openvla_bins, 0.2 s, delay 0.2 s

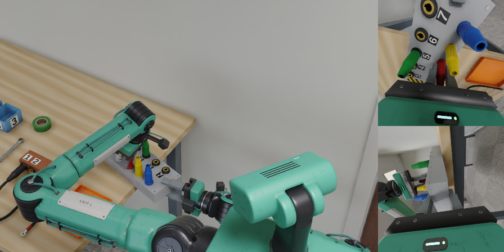R -70 185 1898, -90 -30 33, 0 74 68, 40. L -186 105 1917, -22 63 75, -50 59 -64, 21. Camera 1438, 0 -74 -68

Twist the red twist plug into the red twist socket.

128 128 128 128 128 128 69 129 128 127 128 170 166 0
